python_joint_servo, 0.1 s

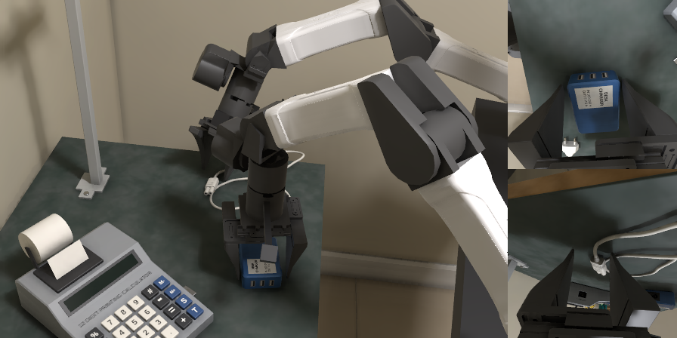R joints 15 70 43 44 63 -61, 619 -102 17, 21 53 -82, -97 18 -14, 46. L joints 27 51 75 54 90 -40, 453 132 28, 1 0 -100, 92 38 1, 75. Camera 289 794 746, 22 -77 -60, -95 -31 5
right.servo_j([0.268, 1.218, 0.758, 0.768, 1.101, -1.070])
right.gripper.move(0.046)
left.servo_j([0.472, 0.883, 1.314, 0.936, 1.575, -0.705])
left.gripper.move(0.075)

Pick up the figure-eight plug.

right.servo_j([0.290, 1.242, 0.715, 0.775, 1.110, -1.055])
right.gripper.move(0.030)
left.servo_j([0.475, 0.903, 1.311, 0.921, 1.575, -0.702])
